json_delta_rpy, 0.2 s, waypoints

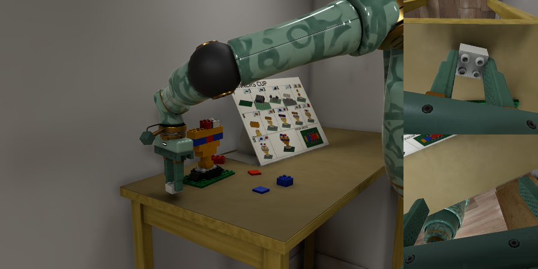R 543 -361 1188, 0 0 -100, 0 -100 0, 110. L 493 425 834, 1 1 -100, 100 2 1, 30. Base. Camera -269 876 1134, 80 -57 -19, -58 -81 -2

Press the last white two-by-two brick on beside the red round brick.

{"right": {"position": {"x": -0.3, "y": -0.3, "z": 0.1}}, "left": {"position": {"x": 0.0, "y": -0.9, "z": 33.5}, "rotation": {"roll": 0.0, "pitch": 0.0, "yaw": 2.0}, "grip": 0.00}, "base": {"forward": -0.1, "left": 0.0, "turn_left": 0.0}}
